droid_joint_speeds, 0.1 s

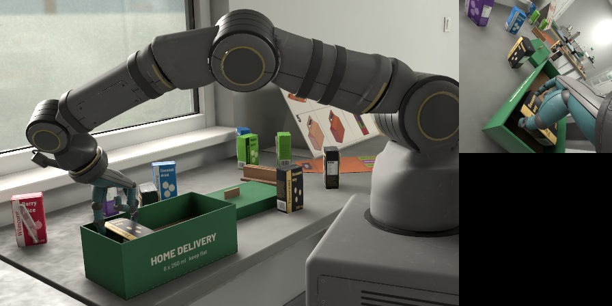R joints -33 62 -27 58 -5 86 127, 537 75 88, 0 0 -100, -36 -93 0, 34, tips 12 7 104, 13 69 105, 5 38 52. Torso joints 521. Base. Camera -9 795 408, 41 -89 -23, -91 -41 -4

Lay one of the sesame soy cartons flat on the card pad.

[0.00, 0.00, 0.00, 0.00, 0.00, 0.00, 0.00, 0.74, 0.000, -0.071, 0.000, -0.001, 0.071, 0.000, 0.000, 0.000, 0.000, 0.000, 0.000, 0.000, 0.00]
